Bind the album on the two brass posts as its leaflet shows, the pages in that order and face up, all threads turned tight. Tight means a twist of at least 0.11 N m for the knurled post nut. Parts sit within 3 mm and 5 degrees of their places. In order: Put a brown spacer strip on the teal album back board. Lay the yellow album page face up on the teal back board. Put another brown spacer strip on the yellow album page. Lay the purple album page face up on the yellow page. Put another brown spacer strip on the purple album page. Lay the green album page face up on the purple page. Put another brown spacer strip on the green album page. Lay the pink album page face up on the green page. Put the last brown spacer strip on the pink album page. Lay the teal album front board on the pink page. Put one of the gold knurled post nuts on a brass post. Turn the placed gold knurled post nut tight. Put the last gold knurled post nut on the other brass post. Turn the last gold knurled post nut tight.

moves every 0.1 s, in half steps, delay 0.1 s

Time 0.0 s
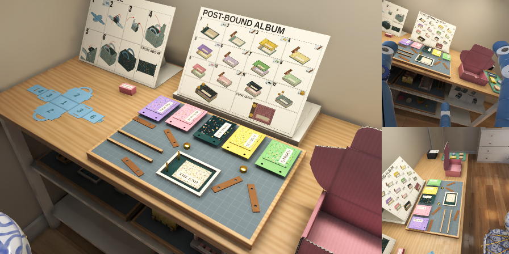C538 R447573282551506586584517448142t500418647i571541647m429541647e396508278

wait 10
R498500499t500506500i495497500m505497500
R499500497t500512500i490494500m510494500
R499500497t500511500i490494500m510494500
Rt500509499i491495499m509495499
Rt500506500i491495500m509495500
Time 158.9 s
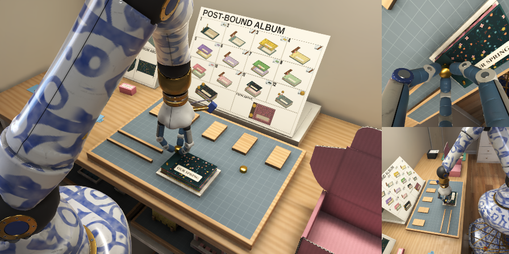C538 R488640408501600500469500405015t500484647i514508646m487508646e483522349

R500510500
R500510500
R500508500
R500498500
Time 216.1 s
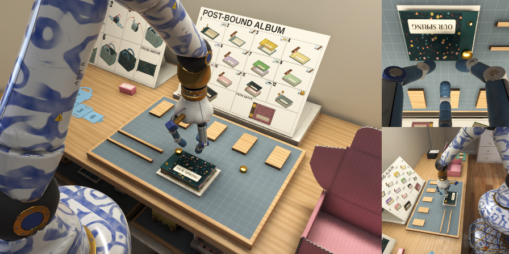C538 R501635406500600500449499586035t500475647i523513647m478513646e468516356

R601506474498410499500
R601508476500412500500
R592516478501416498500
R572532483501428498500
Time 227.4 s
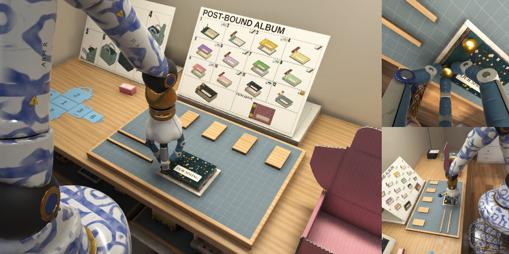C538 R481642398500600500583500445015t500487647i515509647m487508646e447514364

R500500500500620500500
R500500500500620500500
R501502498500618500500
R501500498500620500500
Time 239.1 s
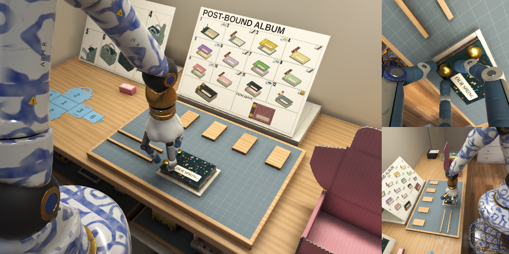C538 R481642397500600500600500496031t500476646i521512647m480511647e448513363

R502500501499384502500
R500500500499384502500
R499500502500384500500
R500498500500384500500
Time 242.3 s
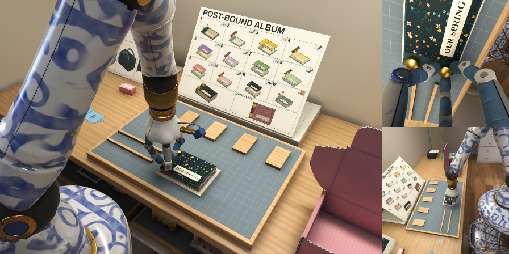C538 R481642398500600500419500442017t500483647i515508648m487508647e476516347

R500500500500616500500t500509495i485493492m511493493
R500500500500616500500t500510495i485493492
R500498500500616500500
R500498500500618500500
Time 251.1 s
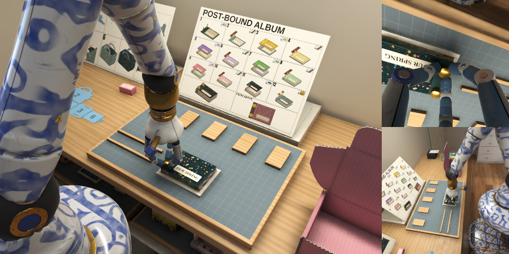C538 R481643398500600500437500578014t500484647i513507647m487508647e466514353

R500498500500616500500
R501498498500616500500
R501498498500616500500
R500500500500616500500
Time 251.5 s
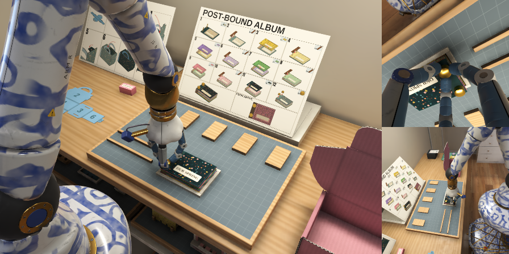C538 R481643398500600500519500598014t500484647i513507647m487508647e460513356

R501500498500618500500
R501500498500616500500
R499498497500616500500
R499498497500616500500
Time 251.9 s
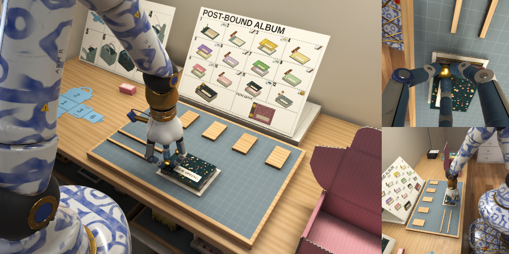C538 R481643398500600500587500549014t500484647i513507647m487508647e455513360

R499500497500618500500
R499500497500618500500
R499498497500616500500
R499498497500616500500
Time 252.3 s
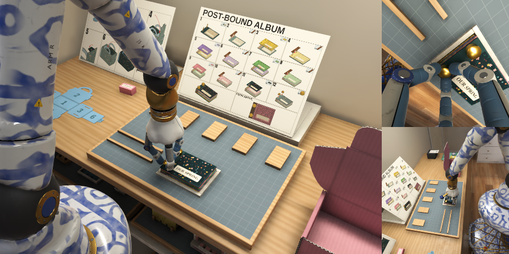C538 R481643397500600500594500465014t500484647i513507647m487508647e450513363

R500500496500616500500
R498500495500616500500
R498500495500616500500
R498500495500616500500
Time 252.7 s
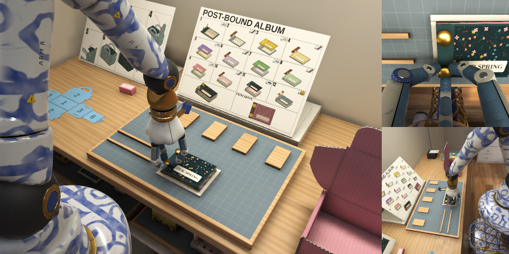C538 R481643397500600500534500406014t500483647i513507647m488508647e445514366

R498500495500616500500
R498500495500616500500
R501500494497616501500
R500502496497608501500e446528539
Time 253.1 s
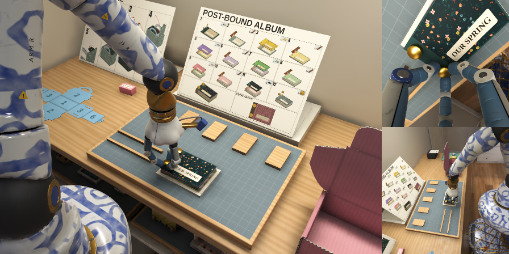C538 R481643397500600501450501413014t500483647i512506646m488508647e438516370

R500500496498568499500i488497494m511490493
R499500497e478512515
R500500496500504500500t500510496i490501496m508488494e494504506
Rt500511495i490500495m509487493
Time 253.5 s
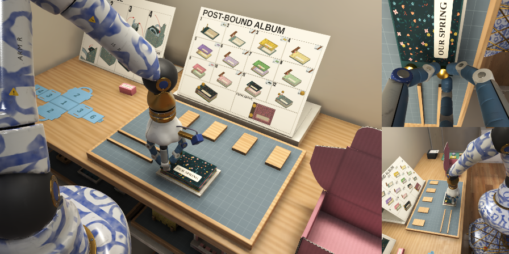C538 R481643397500600500414500450014t500483647i511504646m488510647e431520375

R501500498i490499495m510486492
Rt500509496i493499497m509491495
R501498498t500503499i498499499m503497498
R502496497497492501500t500499500i501500500m500501500e490506506
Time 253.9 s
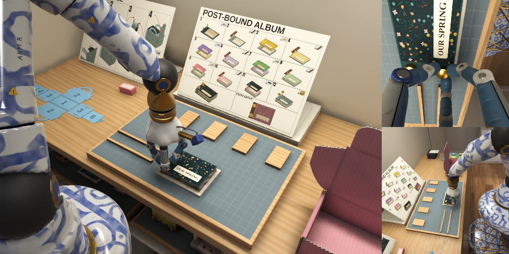C538 R481643397500600500414500450014t500483647i510506645m486509647e430520375

R502496497497468501500t500498500i501501500m499500500e492504502
R500496500500438500500i502501500m499500499
R500498500500412500500t500498499i503502500m499501499
R500500500500398500500t500495500i507504501m496502500
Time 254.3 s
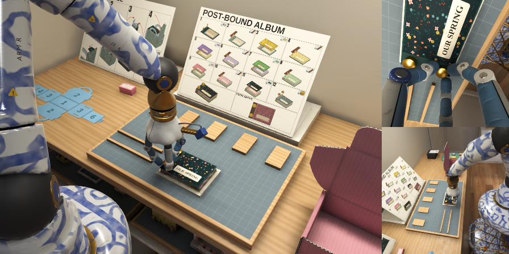C538 R481642396500600500434499425018t500480647i511506645m484510647e431520375

R499500502500392500500t500494500i508505501m495502500
R501498503500390500500t500495500
R501498503500390500500t500500499i504502500
R501500503499388502500m499500500
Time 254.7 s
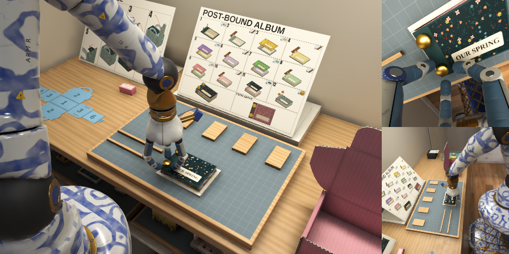C538 R482642397500600499508499400031t500474647i519511646m480512647e437517370

R501500503499388502500t500502500
R501500503500390500500
R499498502500390500500
R500498500500390500500
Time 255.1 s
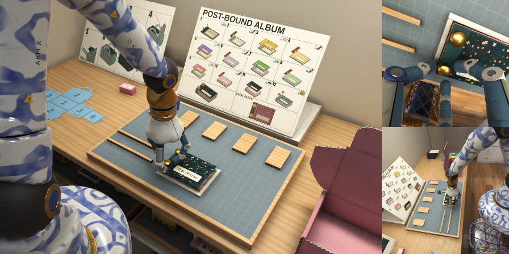C538 R481642397500600499579499439031t500476647i520511646m479512647e443515366

R501500503499390502500
R502500501499390502500
R501500503499388502500
R500500500502390501500
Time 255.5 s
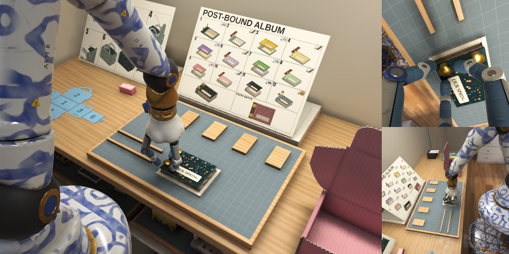C538 R482642397500600499599500517031t500476647i520511646m479512647e449514363

R500500500502390501500
R500498500500390500500
R499498502497392501500
R500500500499390502500
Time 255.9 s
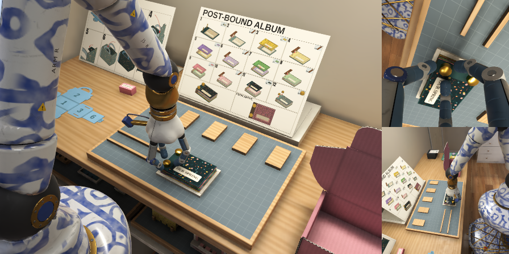C538 R482642398500600500555500584031t500476647i520511646m479512647e454513359

R500502500500390500500
R500500500500390500500
R500500500500390500500
R500502500500396500500
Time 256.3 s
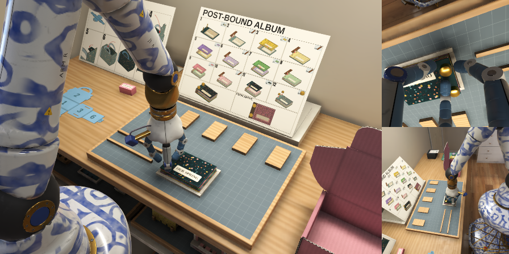C538 R482642398500600500477500597031t500476647i520511646m479512647e459513357

R500502500500434500500
R500500500500478500500
hold
hold
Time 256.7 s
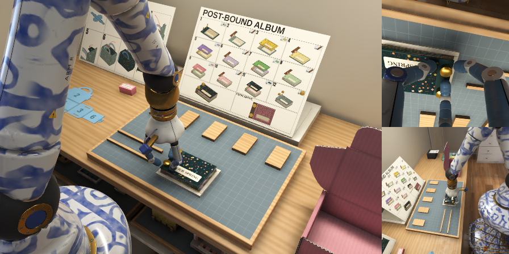C538 R482643398500600500441500580031t500476647i520511646m479512647e462513355

hold
R498502499
R497502498
R497504501
R499504502
R500504500
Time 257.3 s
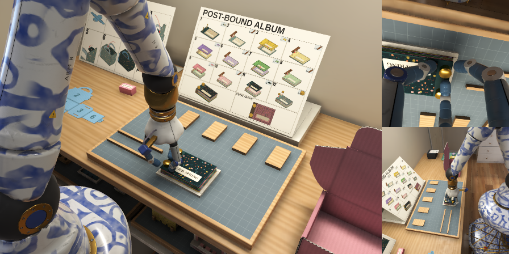C538 R481643398500600500441500581031t500476647i520511646m479512647e462513355

R500500500
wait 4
Rt500501500
Rt500505500i497498501m505497500
hold
Rt500505500i496498500m505497500
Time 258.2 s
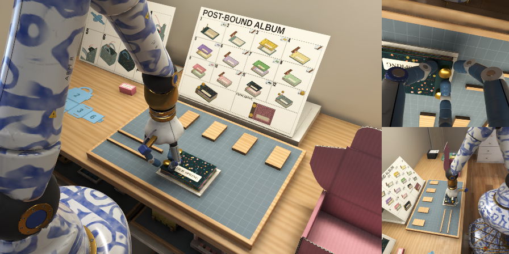C538 R481643398500600500441500581027t500479647i519511647m481511647e462513356

Rt500505500i495497500m505497500
Rt500505500i495497500m505497500
R500502500t500503500i499500500m505497500
Rt500506497i492495496m508495496
Rt500516491i480488487m519489487
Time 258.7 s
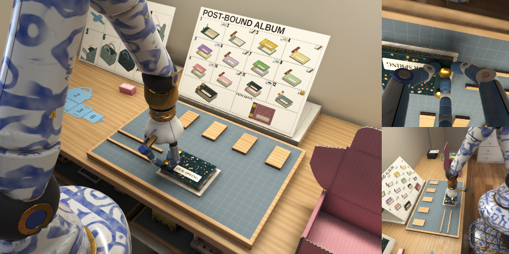C538 R481643398500600500441500581018t500483648i515509648m486508648e462513355

R498502499t500524485i472483479m529483477
Rt500526484i471483477m530482475
hold
Rt500525485
R500500500499506502500
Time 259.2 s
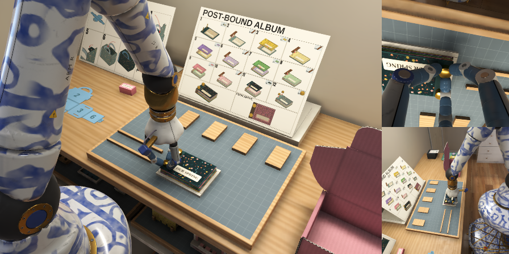C538 R481643398500600500441500581013t500485646i512508646m488507646e462513356

R500500500499520502500
R499502497500528500500
R499502497500530500500
R498500499500528500500t500524485m528481477
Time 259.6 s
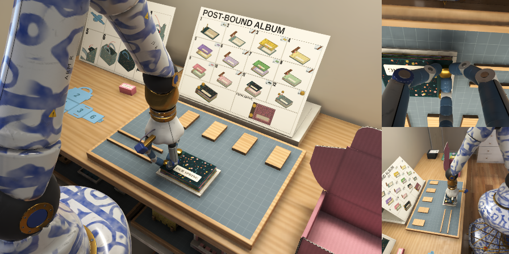C538 R481643398500600500453500588013t500486646i513507646m489509646e461513356

R498500499500528500500
R498502499500530500500m527479477
R498502499500534500500
R498500499500538500500
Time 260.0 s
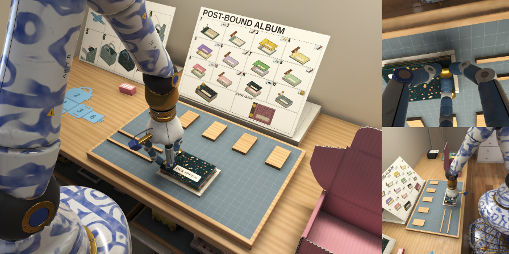C538 R481643398500600500473500596013t500486646i514507646m489509646e460513357

R499502497500538500500
R498502499500538500500
R498500499500538500500
R498500499500536500500i470485478m526478477
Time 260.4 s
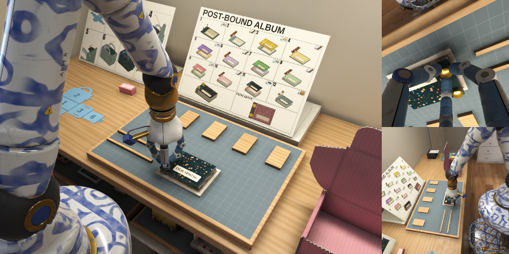C538 R481643398500600500501500600013t500486646i513507646m489509646e458513358

R500502500500536500500
R500502500500538500500
R500500500500538500500
R498500499500538500500
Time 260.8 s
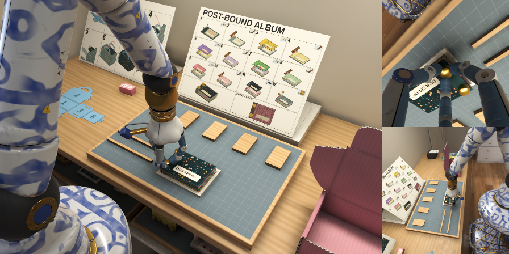C538 R481643398500600499527500596013t500486646i513507646m488507646e457513359

R498500499500538500500
R501502498500536500500
R500502500500536500500
R500500500500536500500
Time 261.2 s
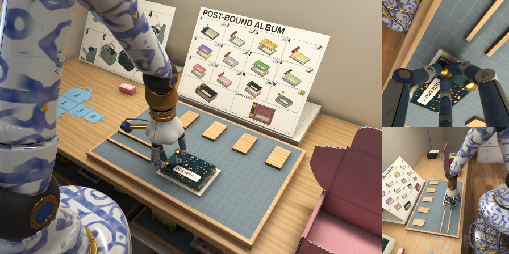C538 R481643398500600499552501585013t500486646i514507646m488507646e455513360

R498500499500536500500
R498500499500532500500
R500500500500522500500
R501502498500516500500
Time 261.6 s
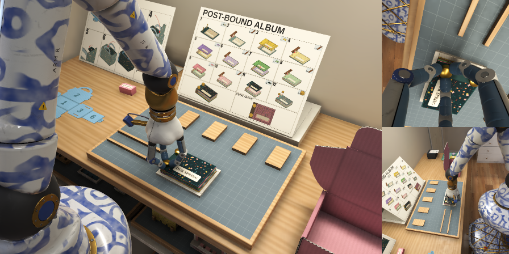C538 R481643398500600499571501570013t500486646i513507646m488507646e454514361

R501500498500514500500
R500500500500512500500
R500500500500512500500
R498500499500512500500t500524485i469486478
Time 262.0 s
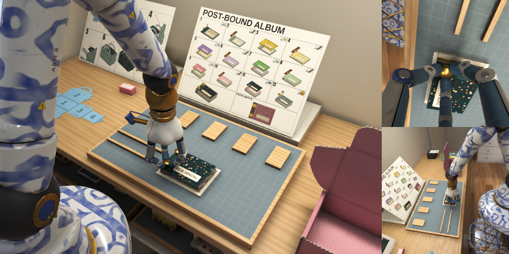C538 R481643398500600499577501564013t500486646i514507646m488507646e453514361

R500500500500512500500
R501500498500512500500
R501500498500514500500
R500500500500514500500
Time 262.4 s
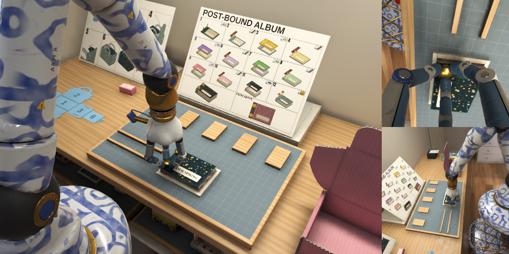C538 R481643397500600499583500556013t500486646i514507646m488507646e453514362

R500502500500514500500
R500500500500512500500
R501500498500512500500
R500500500500496500500
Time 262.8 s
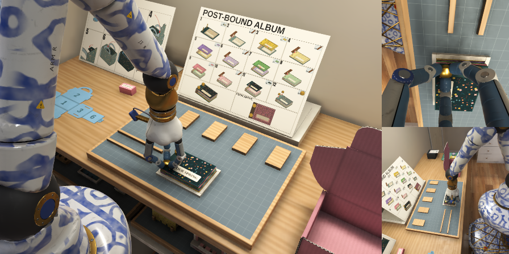C538 R481643398500600499587500549013t500486646i514507646m488507646e452514362

hold
hold
hold
hold
R500500500500506500500
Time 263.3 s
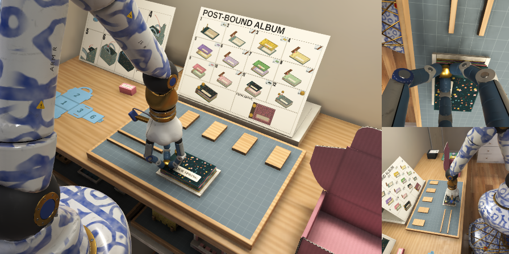C538 R481643398500600499586500551013t500486646i513508646m488507646e452514362

R500500500500512500500
R500500500500518500500
R500500500500520500500
R500500500500518500500
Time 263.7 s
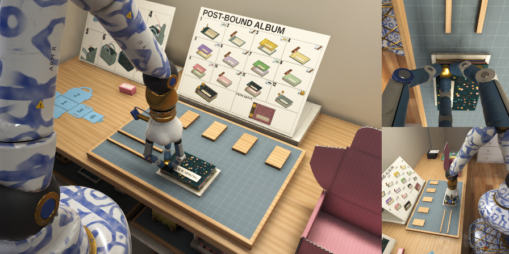C538 R481643398500600500590500543013t500486646i513507646m488507646e452514362

R500502500500512500500
R501500498500508500500
R501500498500506500500
R500500500500498500500
